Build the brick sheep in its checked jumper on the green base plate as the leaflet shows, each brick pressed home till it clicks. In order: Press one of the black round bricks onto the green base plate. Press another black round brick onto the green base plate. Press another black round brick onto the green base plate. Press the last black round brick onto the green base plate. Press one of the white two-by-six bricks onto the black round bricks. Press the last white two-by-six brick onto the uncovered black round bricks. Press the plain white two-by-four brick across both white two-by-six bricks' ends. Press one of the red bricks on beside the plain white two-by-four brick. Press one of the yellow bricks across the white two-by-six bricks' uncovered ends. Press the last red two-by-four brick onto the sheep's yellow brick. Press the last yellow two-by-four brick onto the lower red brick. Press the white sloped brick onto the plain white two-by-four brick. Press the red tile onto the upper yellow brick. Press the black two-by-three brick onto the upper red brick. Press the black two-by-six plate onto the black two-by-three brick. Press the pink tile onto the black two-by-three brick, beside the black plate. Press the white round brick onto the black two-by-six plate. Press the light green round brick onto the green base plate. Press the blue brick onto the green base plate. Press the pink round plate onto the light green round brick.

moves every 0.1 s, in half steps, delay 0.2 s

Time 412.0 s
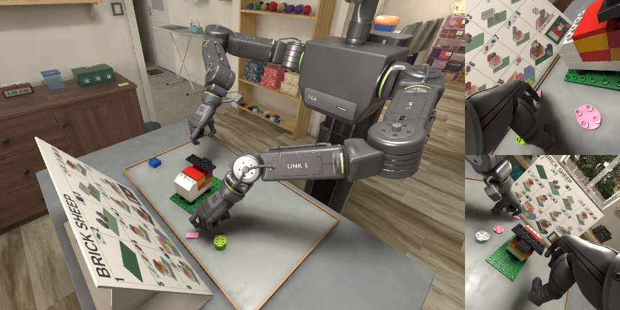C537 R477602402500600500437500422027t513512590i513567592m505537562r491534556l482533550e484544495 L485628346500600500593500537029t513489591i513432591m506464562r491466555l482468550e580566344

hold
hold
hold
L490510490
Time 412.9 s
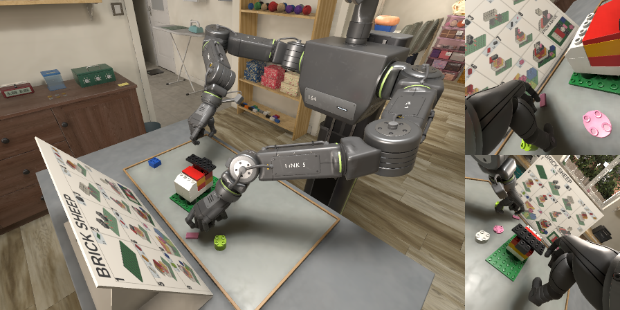C537 R477602402500600500437500422027t513512590i513567592m505537562r491534556l482533550e484544495 L482630343500600500593500537029t513489591i513432591m506464562r491466555l482468550e577567347

hold
L502500500
hold
hold
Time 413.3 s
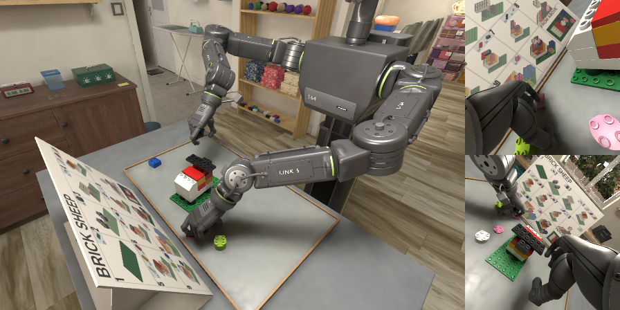C537 R477602402500600500437500422027t513512590i513567592m505537562r491534556l482533550e484544495 L480633342500600500593500537029t513489591i513432591m506464562r491466555l482468550e575569349

hold
L502500502
L502502502
L502504502
L504506499
L504506499
L504506499
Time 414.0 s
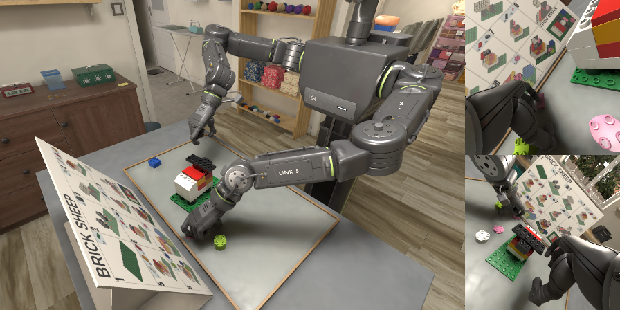C537 R477602402500600500437500422027t513512590i513567592m505537562r491534556l482533550e484544495 L480633342500600500593500537029t513489591i513432591m506464562r491466555l482468550e575569349

L504498501
hold
hold
hold
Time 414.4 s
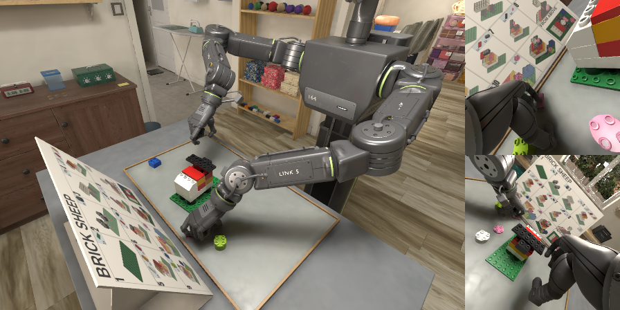C537 R477602402500600500437500422027t513512590i513567592m505537562r491534556l482533550e484544495 L480633342500600500593500537029t513489591i513432591m506464562r491466555l482468550e575569349

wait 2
L504500499
L504502499
L504502501
L507502503
L509502504i499499501
L510502506
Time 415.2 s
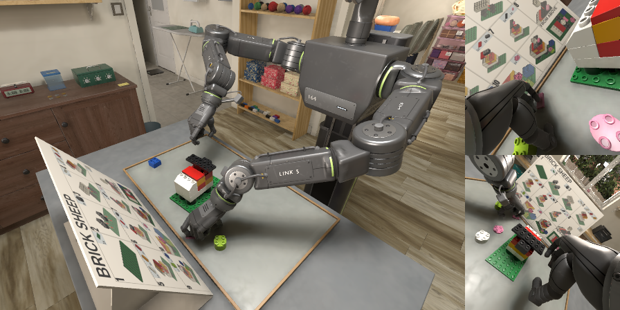C537 R477602402500600500437500422027t513512590i513567592m505537562r491534556l482533550e484544495 L480633342500600500593500537029t513489591i513432591m506464562r491466555l482468550e575569349

L512502508
Li500501501
L510502506i500502500
hold
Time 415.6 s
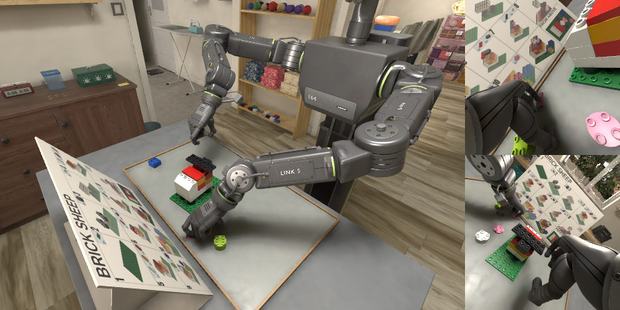C537 R477602402500600500437500422027t513512590i513567592m505537562r491534556l482533550e484544495 L481633343499600500593501537030t513489591i513430592m506464562r491466555l482468550e576569348

Li500503500
hold
hold
hold
L504492501
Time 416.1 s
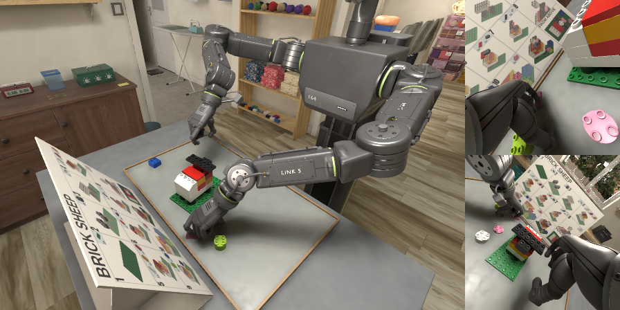C537 R477602402500600500437500422027t513512590i513567592m505537562r491534556l482533550e484544495 L482633343500600500593500537029t513489591i513433591m506464562r491466555l482468550e577569348

L503484497
L499482488
L497486476i500499500
L493494469
L492500465
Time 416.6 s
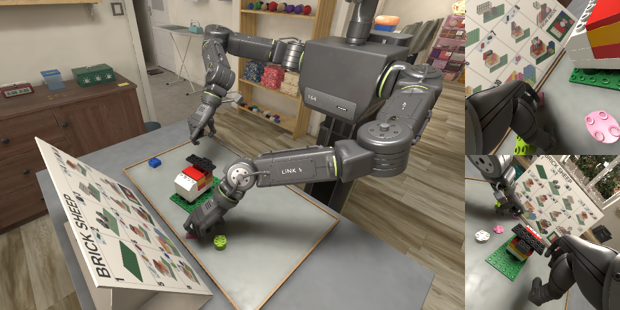C537 R477602402500600500437500422027t513512590i513567592m505537562r491534556l482533550e484544495 L481632342500600500593500537029t513489591i513433592m506464562r491466555l482468550e577568347

L494508475
L498514484
L501516496
L502514502
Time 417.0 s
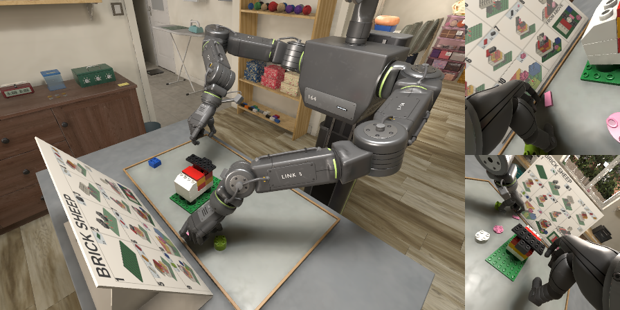C537 R477602402500600500437500422027t513512590i513567592m505537562r491534556l482533550e484544495 L480633337500600500593500537029t513489591i513432591m506464562r491466555l482468550e575570349

L504508509
L504502520
L505500530
L504498534
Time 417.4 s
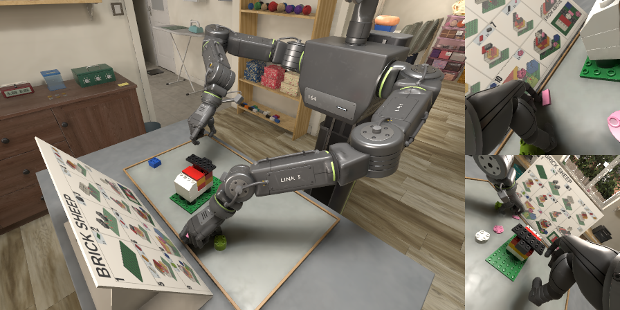C537 R477602402500600500437500422027t513512590i513567592m505537562r491534556l482533550e484544495 L480635338500600500593500537029t513489591i513432591m506464562r491466555l482468550e575571349

L504498536
L504496534
L503494522
L503490512
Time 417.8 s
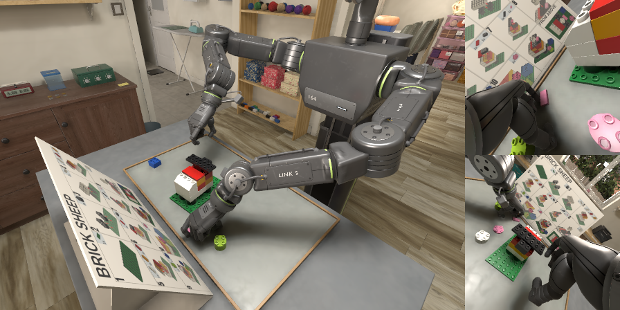C537 R477602402500600500437500422027t513512590i513567592m505537562r491534556l482533550e484544495 L480634343500600500593500538029t513489591i513432591m506464562r491466555l482468550e575570349

L503480503
L504468499e499480496
L504460499e497474495
L504458501
